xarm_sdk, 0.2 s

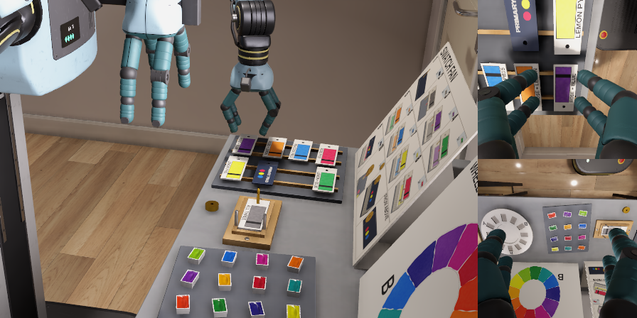R 365 -348 320, 0 0 -100, 0 100 0, 112, tips 19 -66 131, 19 66 131, -19 66 131, -19 -66 131. L 420 142 80, 0 -1 -100, -100 3 0, 43, tips 19 30 131, 19 -30 131, -19 -30 131, -19 29 131. Base. Camera 579 -1092 611, -13 89 -44, 99 16 3
right.set_servo_cartesian([365.4, -347.5, 320.1, 179.8, -0.1, -180.0])
right.set_gripper_position(850)
right.move_thumb(18.6, -65.9, 131.2)
right.move_index(18.6, 65.7, 131.2)
right.move_middle(-18.6, 65.7, 131.2)
right.move_ring(-18.6, -65.7, 131.2)
left.set_servo_cartesian([419.7, 141.5, 80.1, 180.0, -0.5, -91.5])
left.set_gripper_position(330)
left.move_thumb(18.6, 29.6, 131.2)
left.move_index(18.6, -29.9, 131.0)
left.move_middle(-18.6, -30.2, 131.2)
left.move_ring(-18.6, 29.5, 131.1)
base.move(0.0, 0.0, 0.0)

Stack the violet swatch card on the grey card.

right.set_servo_cartesian([365.3, -347.2, 320.3, 179.9, -0.1, -180.0])
left.set_servo_cartesian([409.7, 189.0, 65.7, 179.5, -0.2, -91.5])
left.set_gripper_position(332)
left.move_thumb(18.6, 29.8, 131.2)
left.move_index(18.6, -30.2, 131.0)
left.move_middle(-18.6, -30.4, 131.2)
left.move_ring(-18.6, 29.8, 131.2)
base.move(0.1, 0.0, 0.0)
